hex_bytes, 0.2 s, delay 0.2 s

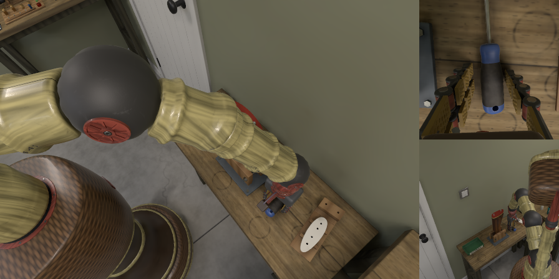R 120 790 206, 0 100 0, 67 0 -74, 46. Base. Camera 813, -12 86 51, 99 13 0

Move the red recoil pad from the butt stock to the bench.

7F87F85E58038065F6837800800800
